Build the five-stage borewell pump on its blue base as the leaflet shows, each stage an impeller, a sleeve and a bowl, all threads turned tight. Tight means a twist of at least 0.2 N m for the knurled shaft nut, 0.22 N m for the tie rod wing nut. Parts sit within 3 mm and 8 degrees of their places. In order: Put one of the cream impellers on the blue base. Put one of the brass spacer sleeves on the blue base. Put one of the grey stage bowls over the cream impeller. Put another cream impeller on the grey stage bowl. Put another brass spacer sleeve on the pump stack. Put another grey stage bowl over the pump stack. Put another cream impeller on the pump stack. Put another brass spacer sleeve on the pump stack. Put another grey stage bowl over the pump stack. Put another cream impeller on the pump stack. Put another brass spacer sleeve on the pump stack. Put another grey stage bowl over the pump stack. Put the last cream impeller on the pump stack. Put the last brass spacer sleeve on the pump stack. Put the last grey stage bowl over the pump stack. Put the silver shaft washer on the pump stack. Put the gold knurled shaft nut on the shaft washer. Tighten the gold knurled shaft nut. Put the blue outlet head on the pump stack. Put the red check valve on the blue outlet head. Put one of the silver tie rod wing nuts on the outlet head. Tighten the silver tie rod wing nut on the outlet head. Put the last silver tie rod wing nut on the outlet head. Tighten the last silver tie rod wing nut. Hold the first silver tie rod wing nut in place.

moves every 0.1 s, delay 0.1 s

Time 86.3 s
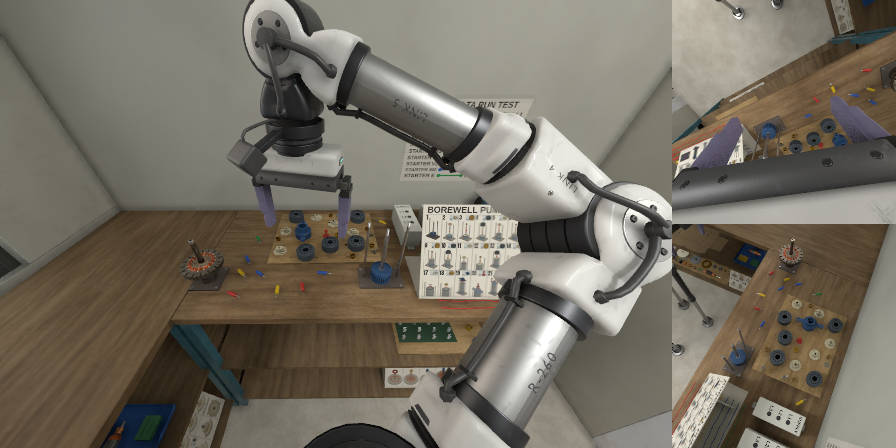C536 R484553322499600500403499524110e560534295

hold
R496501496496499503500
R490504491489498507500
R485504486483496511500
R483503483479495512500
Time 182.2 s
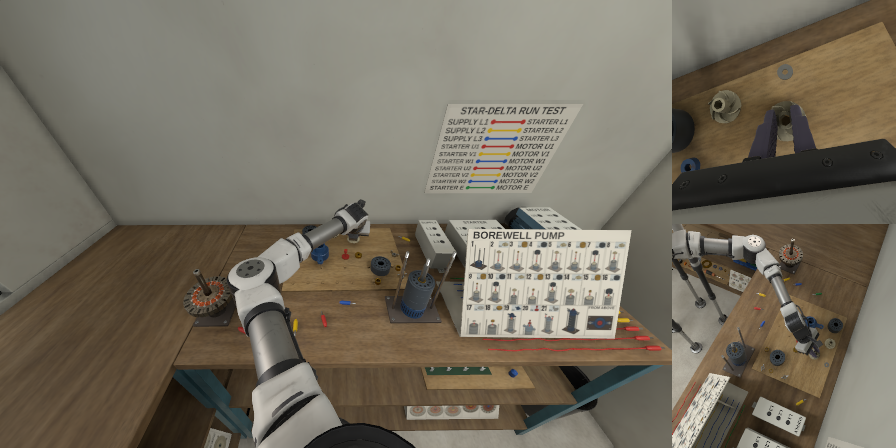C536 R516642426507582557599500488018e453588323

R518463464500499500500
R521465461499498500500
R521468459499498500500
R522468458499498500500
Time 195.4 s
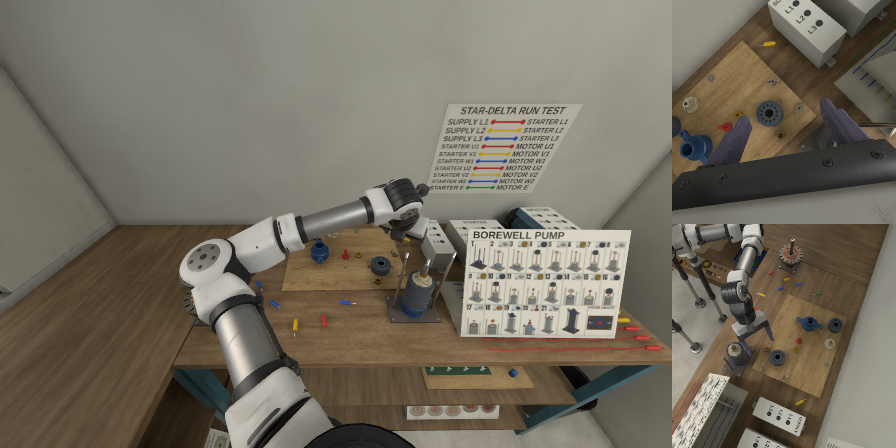C536 R545604377531582548584500446086e443574317

R487553519501517500500
R488554517500514500500
R490553516500511500500
R492545513500507500500
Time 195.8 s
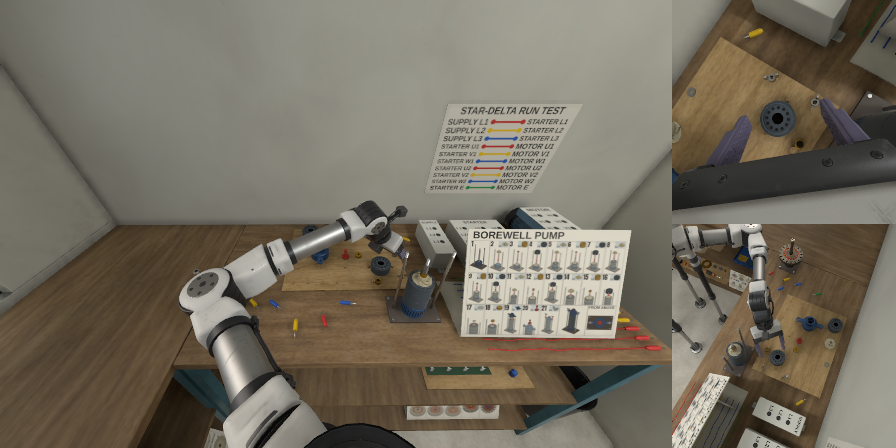C536 R540625385541582540570500428086e439589313

R494533510
R497518505500501500500
hold
hold
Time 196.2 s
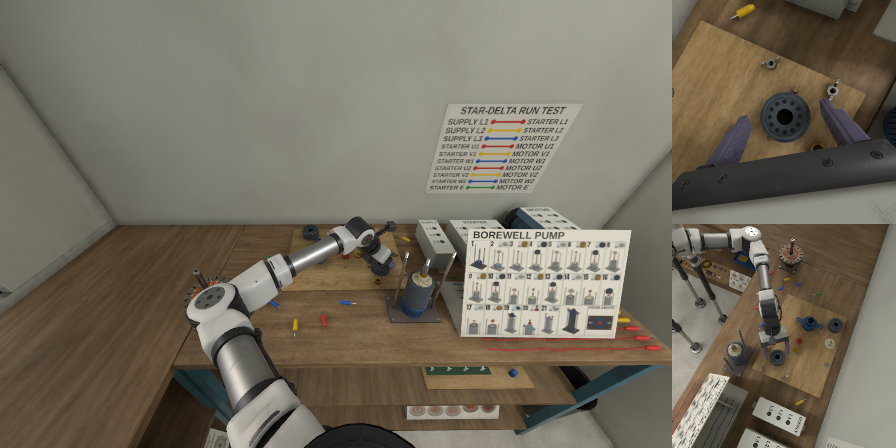C536 R537640389544582537564500424086e439596312

hold
R500510501
R500521501
R500525501
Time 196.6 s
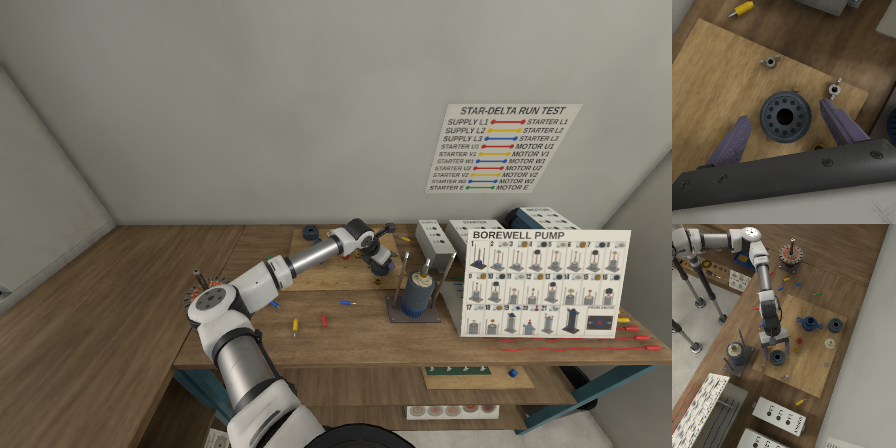C536 R537642389544582537565500424086e440597312

R500519501
R500511500
hold
hold
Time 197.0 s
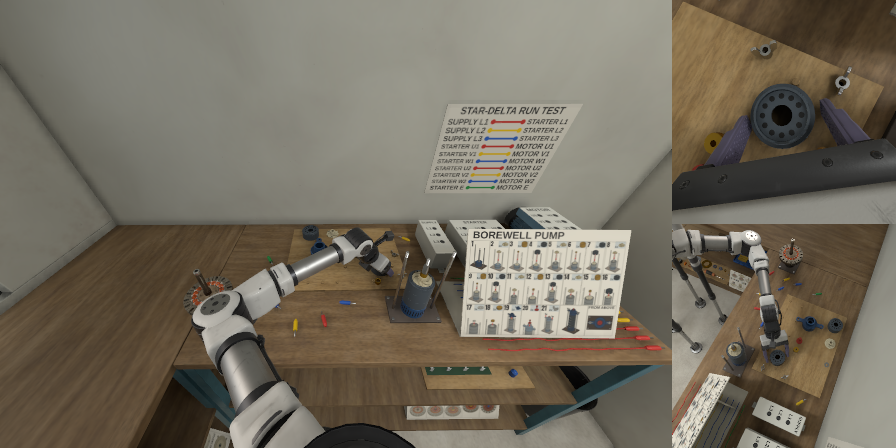C536 R537649389544582537565500424086e440601311

R500500500500500501470
hold
hold
hold
hold
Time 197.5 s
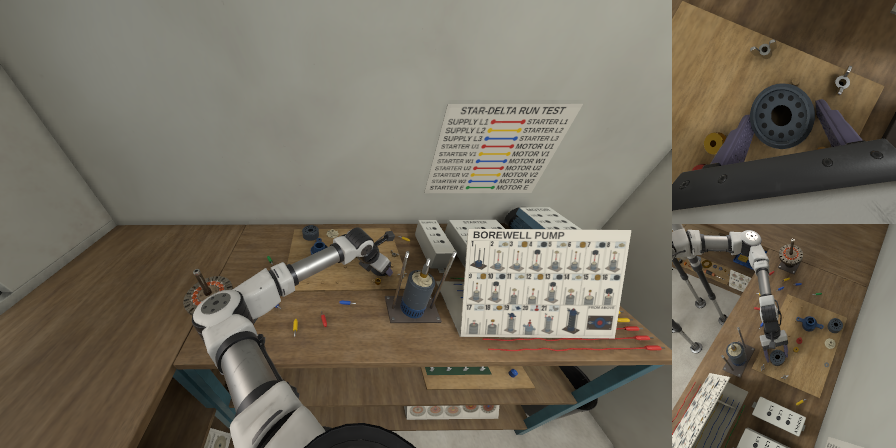C536 R537649389543582537565500424070e440601311

hold
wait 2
R501488499
R503474497
R508459493501499500500
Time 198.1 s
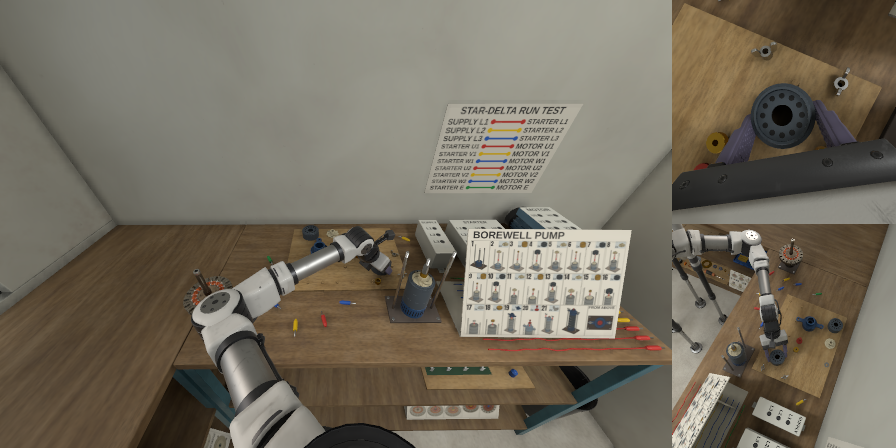C536 R538644389543582537565500424069e440598312

R512451488500498500500
R515447486500492499500
R515448485500487499500
R515451484500483500500
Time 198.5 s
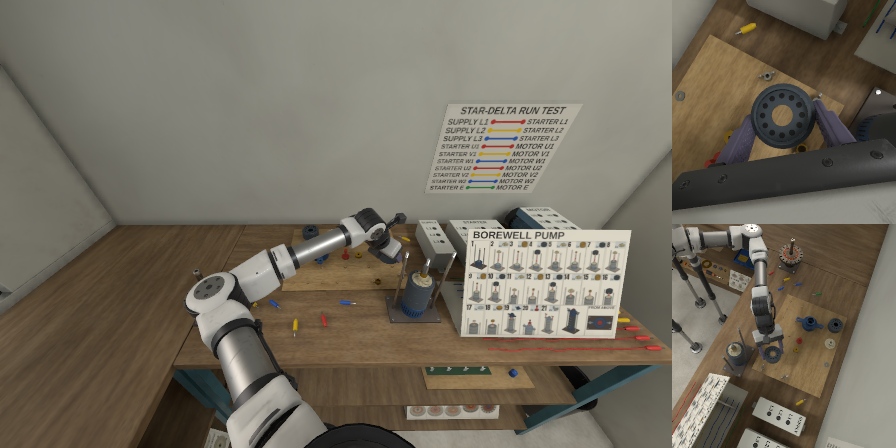C536 R543624384540582541572500431069e441587315

R514454484500481500500e513471514
R514456484501480500500
R514457482500480500500
R513457480500480500500
